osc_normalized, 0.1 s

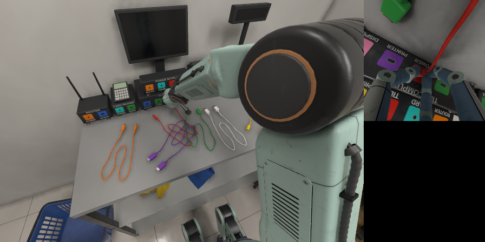R 636 40 38, 70 -1 -71, 1 100 0, 4, tips 0 -15 145, 8 5 145, -1 6 143. Base. Head -21 47. Camera 90 182 491, 64 -24 -73, -35 -94 0

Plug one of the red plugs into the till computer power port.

[0.000, 0.000, 0.000, 0.000, 0.000, 0.000, 0.26, 0.000, 0.000, 0.000, 0.000, 0.000, 0.000, 0.000, 0.000, 0.000, 0.000, 0.000, 0.000, 0.000, 0.000]
